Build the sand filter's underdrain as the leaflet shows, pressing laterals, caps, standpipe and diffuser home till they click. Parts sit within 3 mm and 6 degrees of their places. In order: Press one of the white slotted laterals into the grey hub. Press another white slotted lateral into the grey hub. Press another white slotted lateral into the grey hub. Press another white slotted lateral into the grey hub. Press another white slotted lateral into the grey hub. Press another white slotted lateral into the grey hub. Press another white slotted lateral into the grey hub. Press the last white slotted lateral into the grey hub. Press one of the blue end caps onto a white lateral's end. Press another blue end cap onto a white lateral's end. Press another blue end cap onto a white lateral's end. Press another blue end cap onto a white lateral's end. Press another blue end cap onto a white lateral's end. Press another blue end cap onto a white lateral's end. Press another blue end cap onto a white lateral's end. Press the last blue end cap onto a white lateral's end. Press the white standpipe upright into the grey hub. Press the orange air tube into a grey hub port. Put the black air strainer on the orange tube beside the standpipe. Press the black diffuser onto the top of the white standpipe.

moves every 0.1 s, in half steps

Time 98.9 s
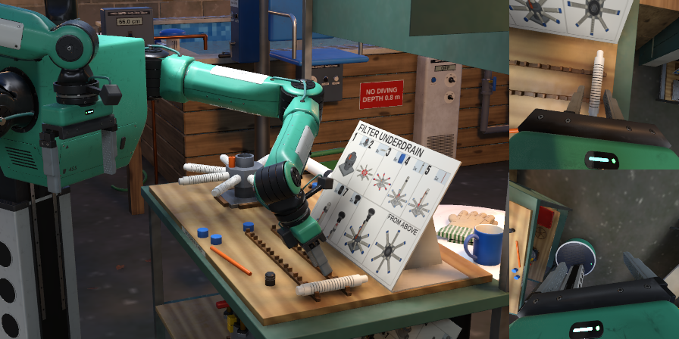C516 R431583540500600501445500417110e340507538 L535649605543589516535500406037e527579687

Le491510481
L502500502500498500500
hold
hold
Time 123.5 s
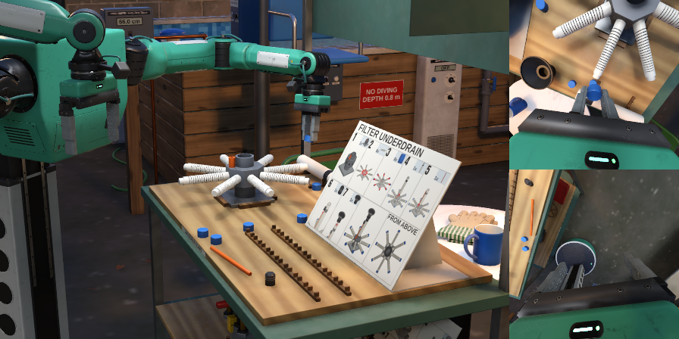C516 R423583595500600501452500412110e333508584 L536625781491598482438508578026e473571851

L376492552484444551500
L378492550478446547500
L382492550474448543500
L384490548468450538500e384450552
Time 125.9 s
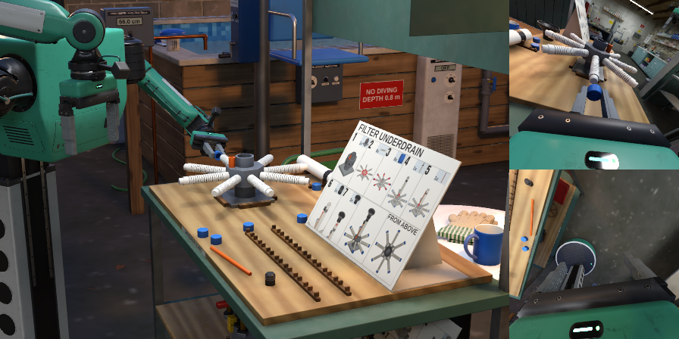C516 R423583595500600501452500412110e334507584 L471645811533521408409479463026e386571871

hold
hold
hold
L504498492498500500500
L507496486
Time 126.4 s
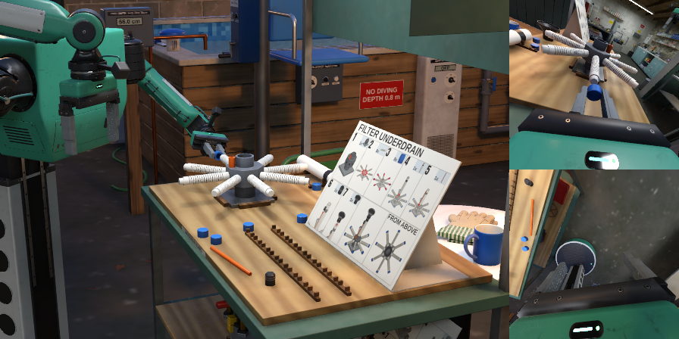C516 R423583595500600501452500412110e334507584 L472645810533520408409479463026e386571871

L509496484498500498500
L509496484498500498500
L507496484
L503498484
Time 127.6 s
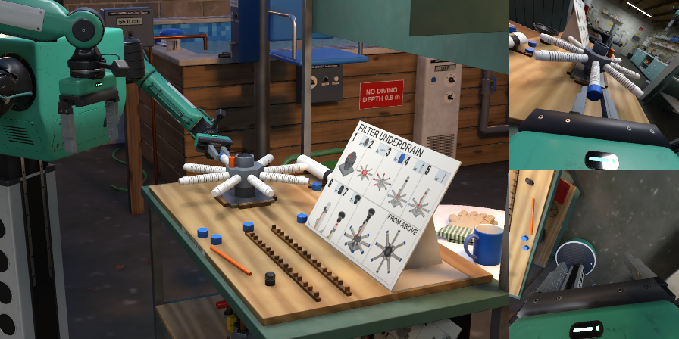C516 R423582597500600500452500412110e334507584 L476645803533518407409479463027e390574872

L503500484
L500498498
L498498504
L496498506
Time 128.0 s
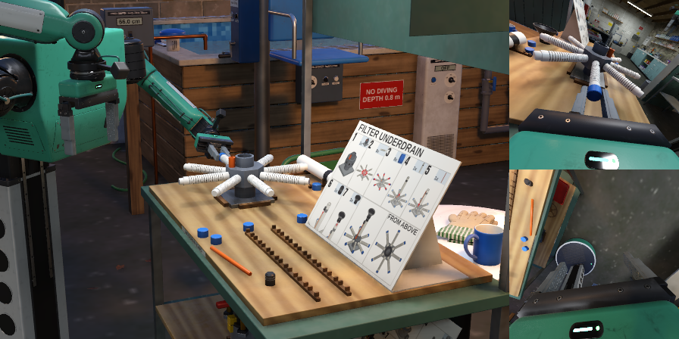C516 R423583595500600501452500412110e334508584 L476645802533519407409479464026e390574872

hold
hold
L500498498
L502498494500500500514
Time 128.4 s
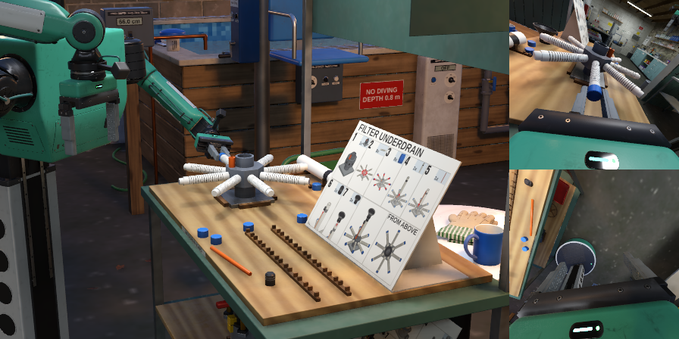C516 R423583595500600501452500412110e334507584 L476645802533519407409479464026e390574872

L502498494
L500500496
hold
L496498502
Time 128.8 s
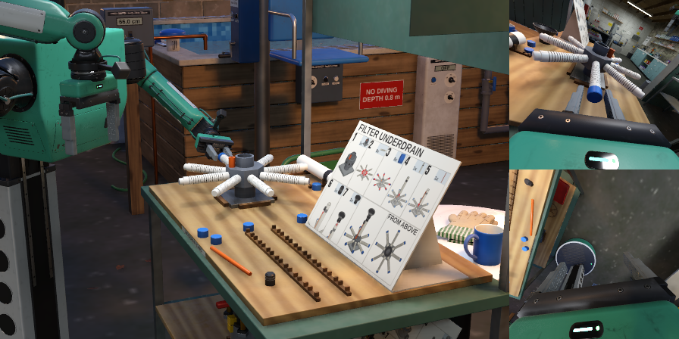C516 R423583595500600501452500412110e334507584 L476645802533519407409479464040e390574872

L494496510
L491494518
L488488535
L490482545500502502500
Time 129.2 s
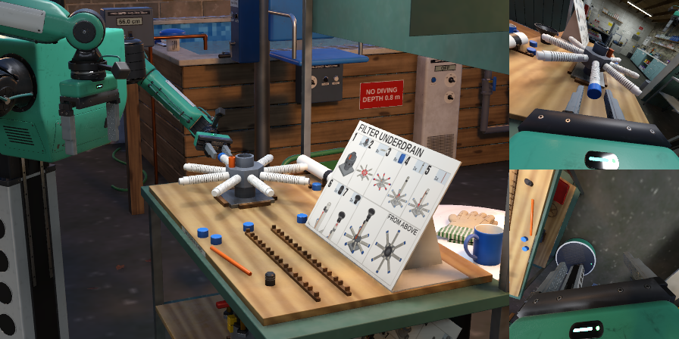C516 R423583595500600501452500412110e334507584 L475644806533519407409479464040e388572872

L508472542504502504500
L530460531508504506500
L553448523515506511500
L573442516521506515460
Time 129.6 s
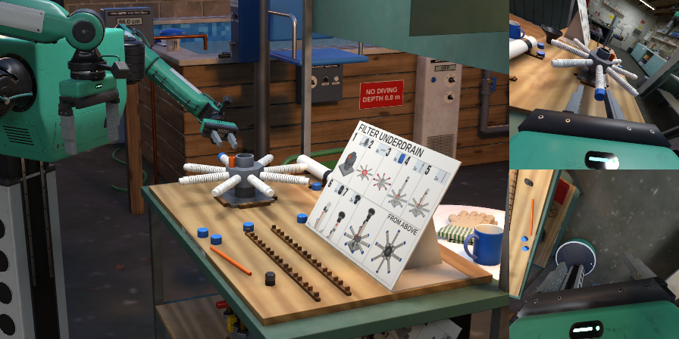C516 R423583595500600501452500412110e334507584 L479637813530524408409477465040e393563873

L592454502529506517500e580442506
L605470487539506518500e604446501
L611490473547506518500e622448494
L610506461551506516500e631460486
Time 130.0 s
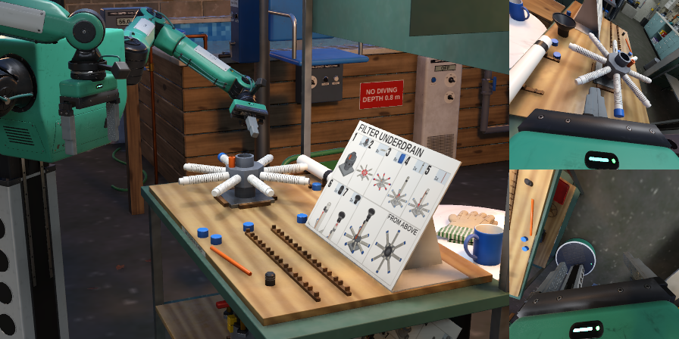C516 R423583595500600500452500412110e334507584 L503629811519554418411474462000e415551873

L604520453555506513500e633476478
L600528447559508511500e635504471
L591538440561512509500e633540468
L585544438562514507500e632584460
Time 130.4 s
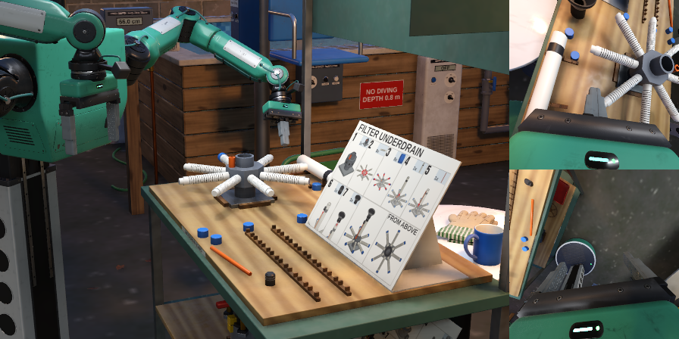C516 R423583595500600500452500412110e334507584 L525635800507584447410482460000e444552867

L577550438562514505500
L569548443558514503500
R496498500 L556540449550512502500
L540530458540510500500
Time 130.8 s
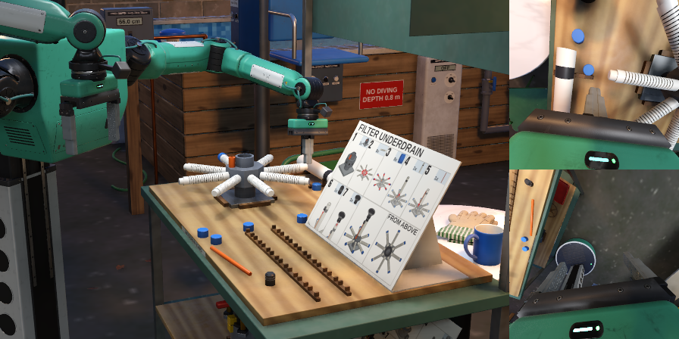C516 R424583595499600500452500412110e333508584 L540645787500599484407495464000e469576854

L525518471528508501500
L513510483518506501500
L506504492510504500500
L502502496
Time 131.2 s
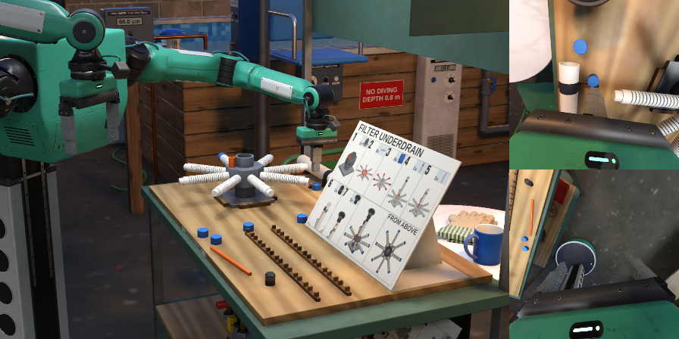C516 R423583595500600501452500412110e333508584 L544649782499600499405499468000e477584846

L500500498502500500500
hold
hold
hold
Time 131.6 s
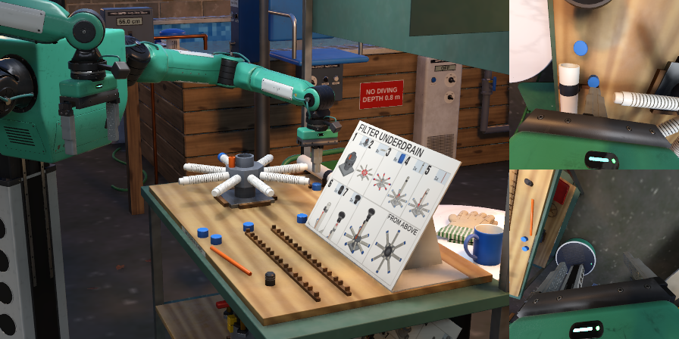C516 R423583595500600501452500412110e333508584 L545649782499600500405499468000e477584845

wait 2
L498506500
L498514500
L498526500
L500532500
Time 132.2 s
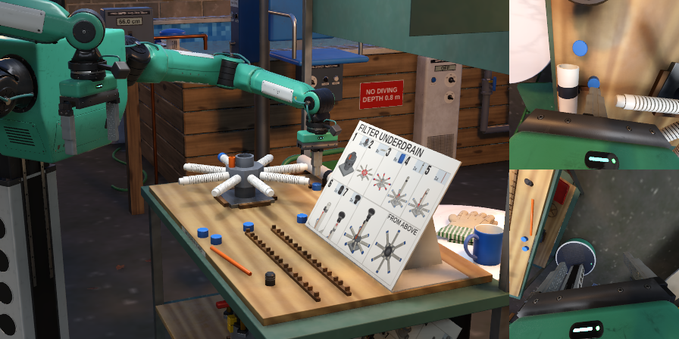C516 R423583595500600501452500412110e333508584 L545652782499600500405499468000e477585845

L500530498
L498522500
L498514500
L498510498
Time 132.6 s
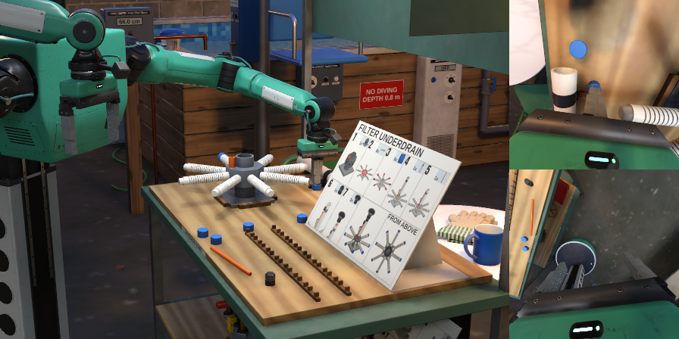C516 R423583595500600501452500412110e333508584 L545658782499600500405499468000e478587844

L498506492
L497506484
L499506476e513504485
L499506472e515504483
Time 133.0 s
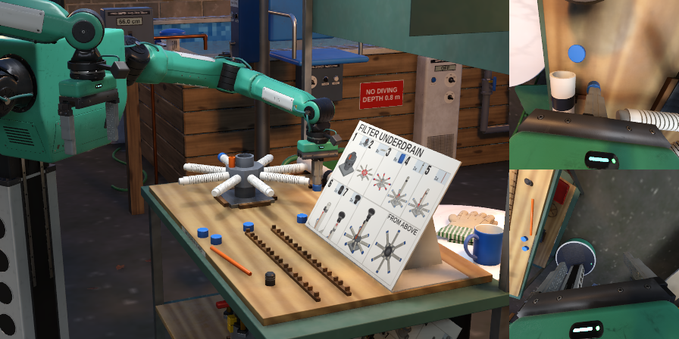C516 R423583595500600501452500412110e333508584 L545658779500600500405500467000e479588843

L499506474e511514483
L499506478e509514486
L497506484
L498506490
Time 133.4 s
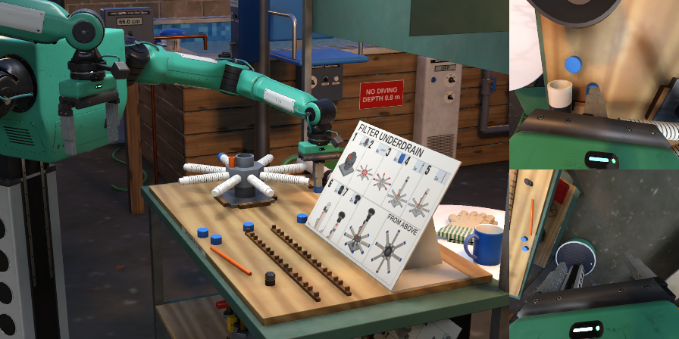C516 R423583595500600501452500412110e333508584 L545658775500600500405500467000e481589840

hold
hold
hold
L496500498
L496494498
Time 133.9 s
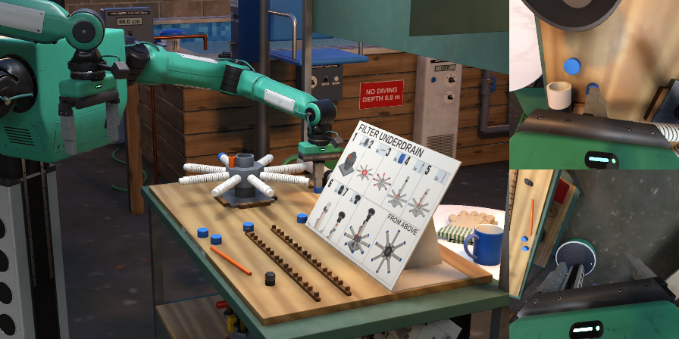C516 R423583595500600501452500412110e333508584 L545658774499600500405499468000e481589840

L498486500
L500476500500502498500
L502458496494508498500
L508444490488516497500
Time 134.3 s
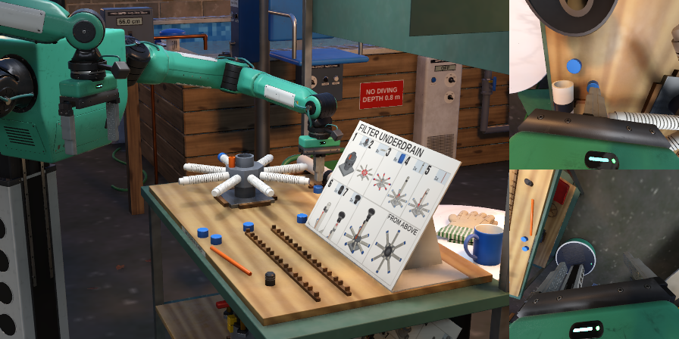C516 R423583595500600501452500412110e333508584 L546651773500600497404499472000e481588841

L517436481478530495500
L521436479470544497540
L514448489466554502500
L502464502464562506500
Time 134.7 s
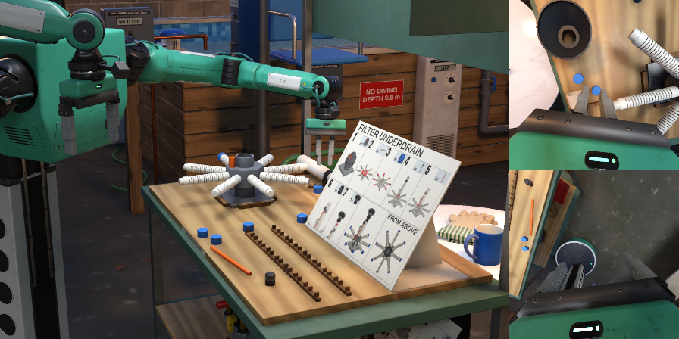C516 R423583595500600501452500412110e333508584 L550640770496597476400497507032e480585843

L493484516464564508500
L489500525467562512500
L489520531467558514500
L495534530465550514500
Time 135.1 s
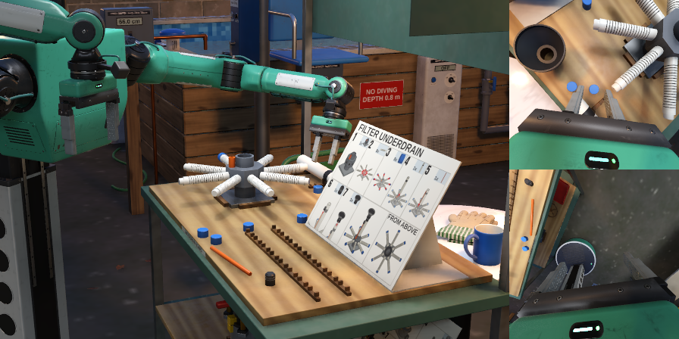C516 R423583595500600501452500412110e333508584 L548641776473587459413497550040e480587842

L501544530469538514500
L503544524477528511500
L501534516484518507500
L498520510490510504500
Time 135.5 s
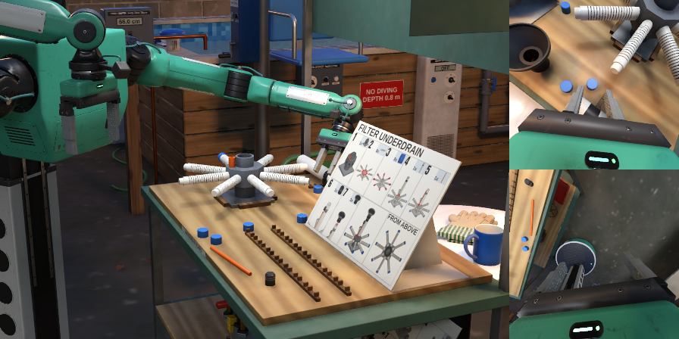C516 R424583595500600501452500412110e333508584 L549650781458577451424500565040e484594835

L498508506
hold
hold
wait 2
L496502494
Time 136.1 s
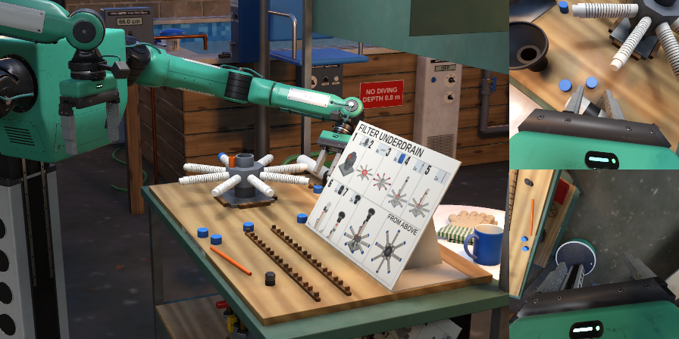C516 R423583595500600501452500412110e333508584 L549651781457576451425500566040e484595834

L493508488
L487518481
L483526475
L483530475
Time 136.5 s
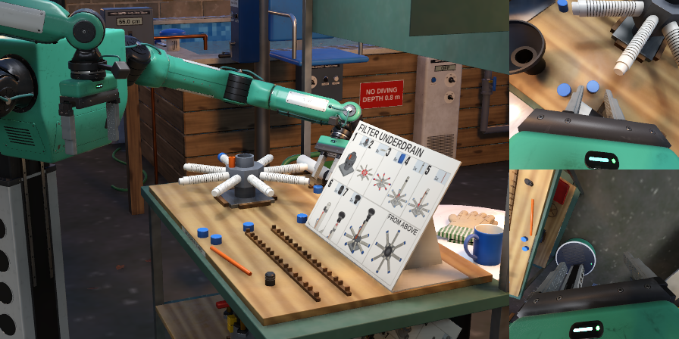C516 R423583595500600501452500412110e333508584 L547655777458576451425500566040e484596834

L481528477
L485522483
L489514488
hold
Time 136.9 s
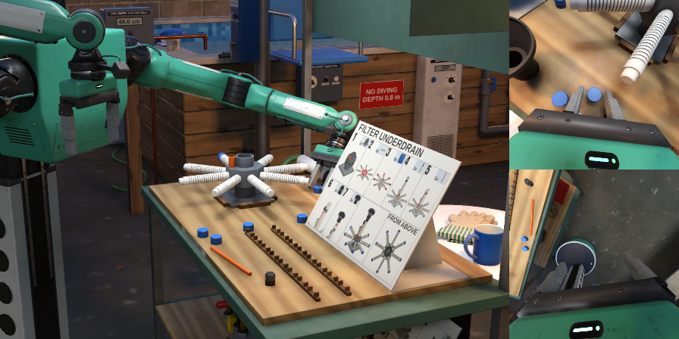C516 R423583595500600501452500412110e333508584 L545660774458576451425500566040e483599833

L496500498
L496496500502500500460
hold
L498498500500500500500
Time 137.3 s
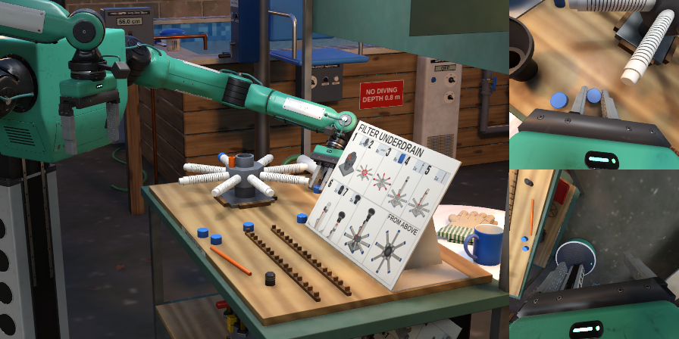C516 R423583595500600501452500412110e333508584 L544660773457577452425500566027e483598834

hold
L498498500
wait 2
L500488502
L502474506
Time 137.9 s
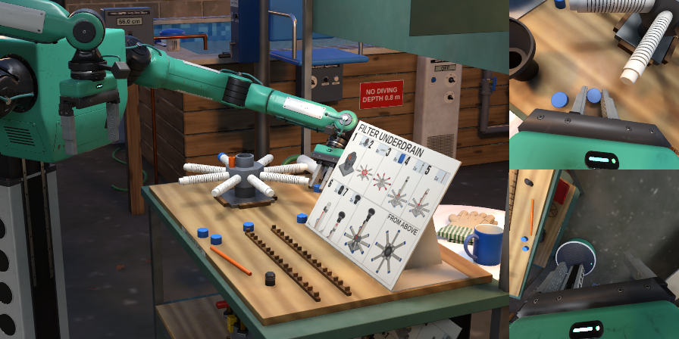C516 R423583595500600501452500412110e333508584 L545659774457576452425500566026e483598834

L507454512500498500500
L509440518502494498500
L506436532504482492500
L500440546507468486500
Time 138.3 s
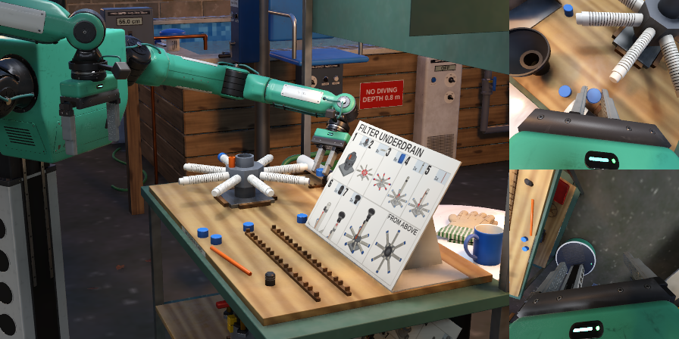C516 R424583595499600501452500412110e333508584 L547647779465579450419501558026e481593839

L497442566515450477500
L494442582523436473500
L482442587529430477500
L472450579531430484500
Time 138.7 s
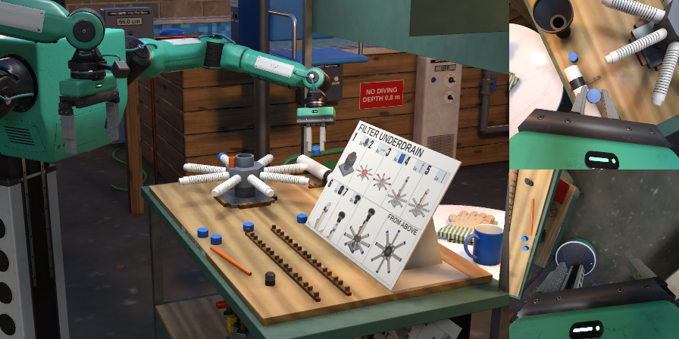C516 R423583596500600500452500412110e333508584 L545637794498590455403509522026e463571858

L459460568534432496500
L449470559532434508500
L440480549529436519500e469460512
L434484541525436527500
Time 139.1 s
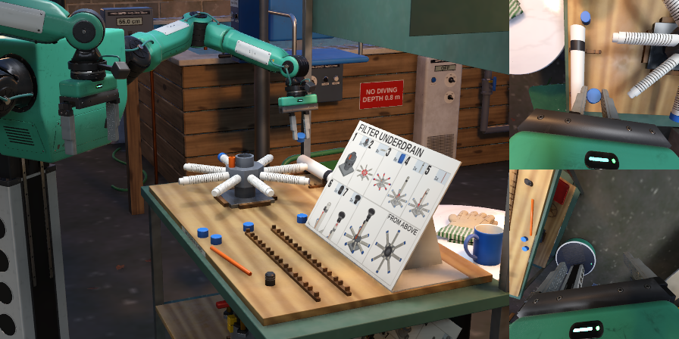C516 R423583595500600501452500412110e333508584 L533630808509598483405504470026e452554864

L430488533520434533500
L423490530516432537500
L421490524510432540500
L421490520504432540500
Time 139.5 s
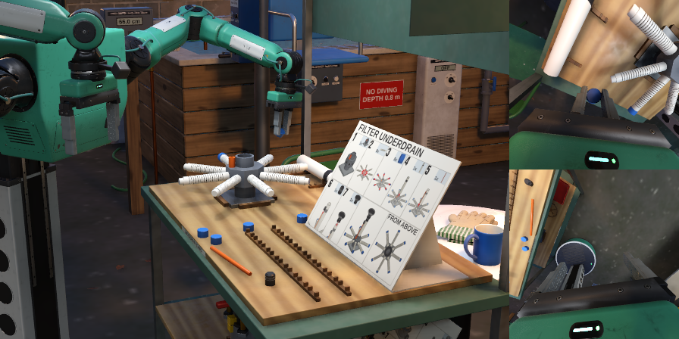C516 R423583595499600501452500412110e333507584 L518628814488599492433486427026e448549865

L421490516498430540500
L423488516494428538500
L425488514488428537500
L430490509484426535500
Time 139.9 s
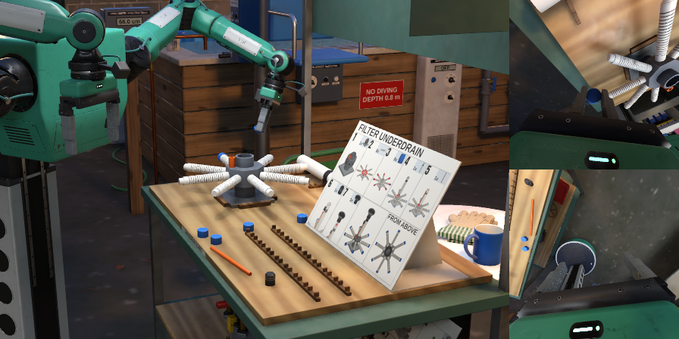C516 R423583595500600501452500412110e333508584 L501627817469592474486469406026e441540865

L442496507482424533500
L458504502480424533500
L482516497475424531500
L508530492473426527500e494522508
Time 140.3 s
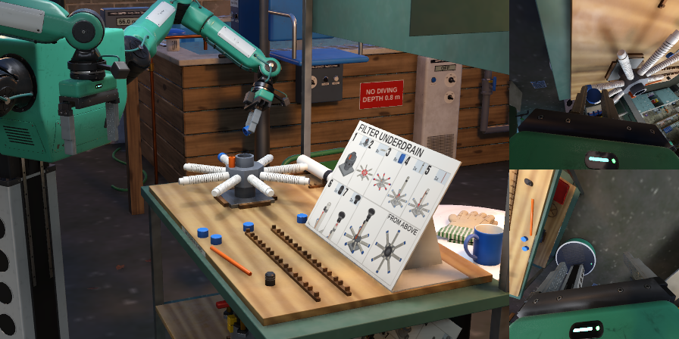C516 R423583595500600501452500412110e333508584 L495629817473577442546458422026e435534865

L541548486473430527500
L565562481475436525500
L571562479481450519500
L565550481487466513500
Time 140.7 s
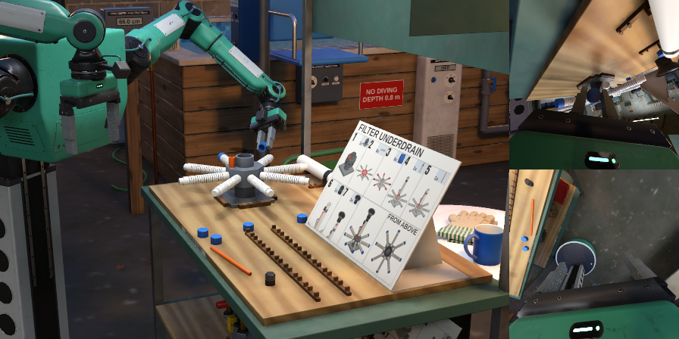C516 R424583596500600501452500412110e333508584 L509642814490562422580459457026e442546866

L545532486492482506500
L526520491496490502500
L512508493498494500500
L504502496498498500500
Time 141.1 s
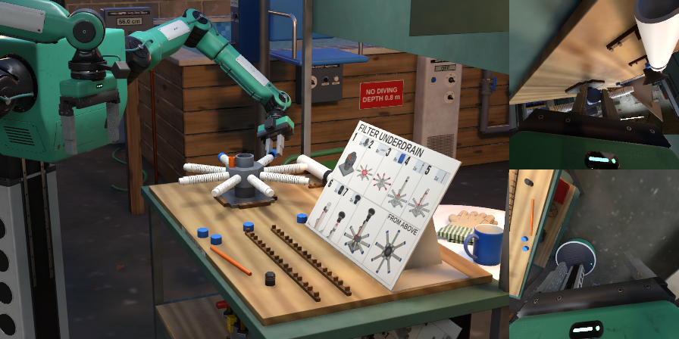C516 R423583595500600501452500412110e333508584 L514646812494559419584460464026e448553866

L500500496
L498500496500500500500
L496498496
L496496496
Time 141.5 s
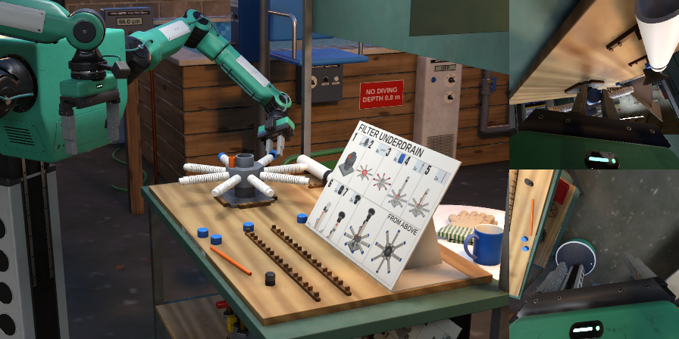C516 R423583595500600501452500412110e333508584 L514646811494558419584460464026e448553865

hold
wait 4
L496498498
hold
hold
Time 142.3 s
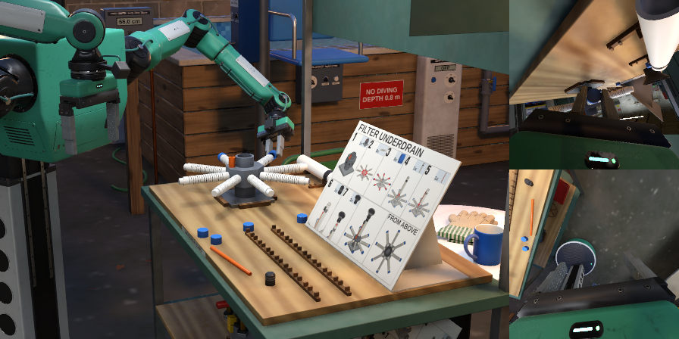C516 R423583595500600501452500412110e333508584 L514646811494559419584460464026e448553865

hold
L498496492
L497496484
L495496482
L495496482502498500500
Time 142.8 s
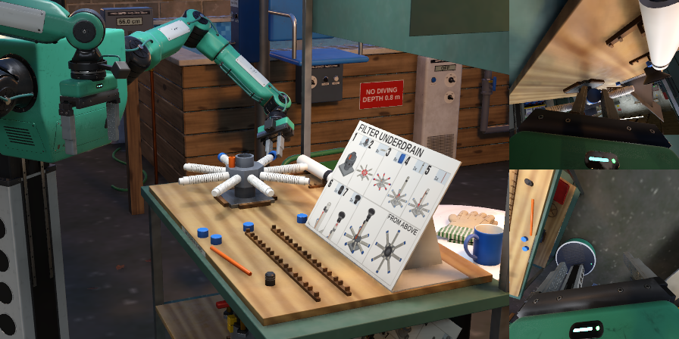C516 R423583596500600501452500412110e333508584 L514646809494559419584460464026e448553865

L493498482
L491498484
L491498486
L493498486
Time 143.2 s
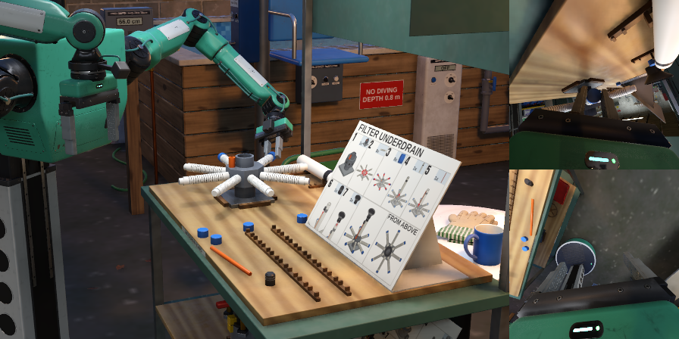C516 R423583595500600501452500412110e333508584 L513646805495559420585460465026e447552865

L491498482
L491498478
L491500478
L489504475
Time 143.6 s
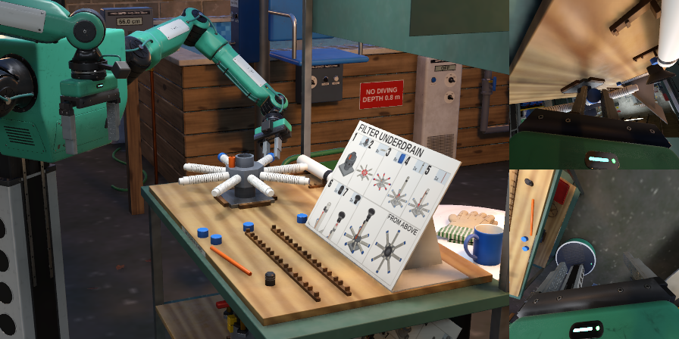C516 R424583596500600500452500412110e334508584 L512646803495560420585460465026e447552866

L489504471498502500500
hold
L491502484
L496498496
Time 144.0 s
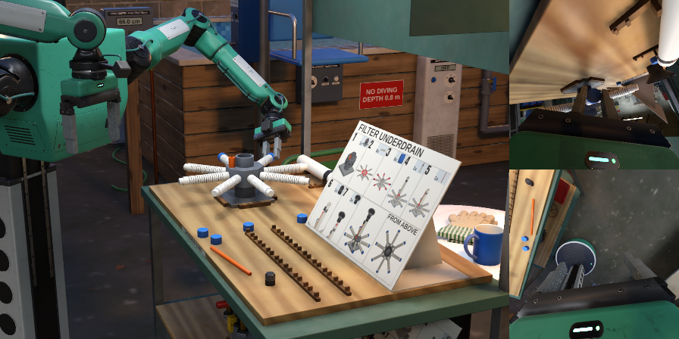C516 R424583596500600500452500412110e333508584 L512646803495559420584459465026e447552866

L498498504
L500498506
L500498506
hold
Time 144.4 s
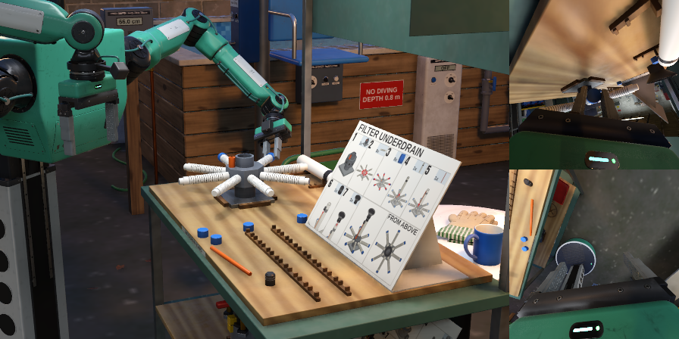C516 R423583595500600501452500412110e333508584 L512646803494559420584460465026e448552865

hold
hold
L500498500
L498498498500500500514
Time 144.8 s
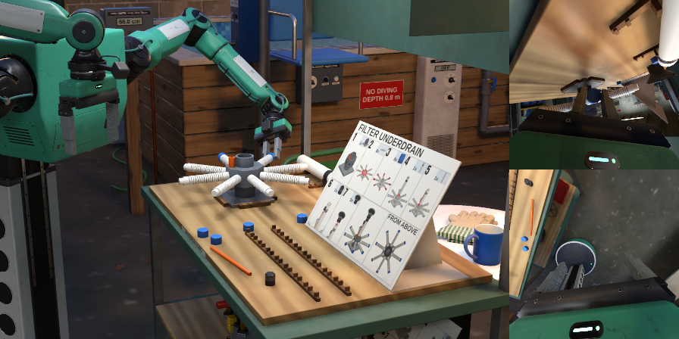C516 R423583595500600501452500412110e333508584 L512646803495559420585460465027e448552865

L498500496
hold
hold
L496496502
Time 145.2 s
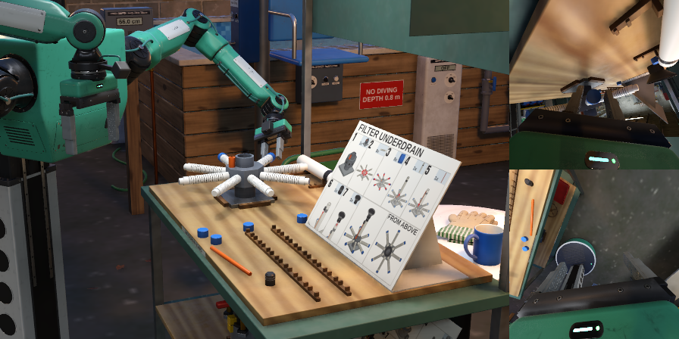C516 R423583596500600501452500412110e333508584 L512646802494559420585460465040e448552865

L496490508
L499482518
L497470530502504498500
L492458536506512496500
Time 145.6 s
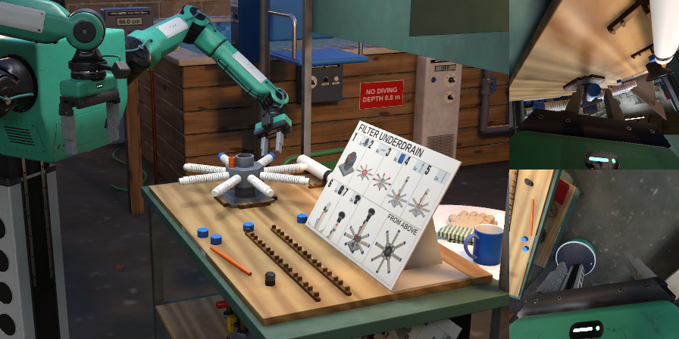C516 R423583596500600501452500412110e333508584 L512642807493560420583459462040e446550866

L479450523514526491500
L466446504521540487500e478476503
L455438488529556481500e478470501
L457432482533566474500
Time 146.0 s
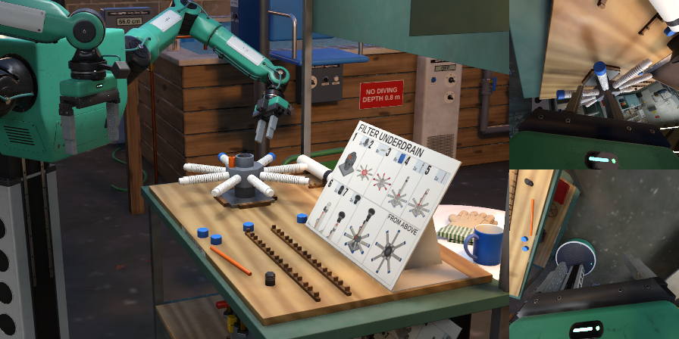C516 R423583596500600500452500412110e333508584 L505630808477575438560460430040e441543866

L475436479534568466500
L501446476532566460500
L529458473528562455500
L554468467524560449500
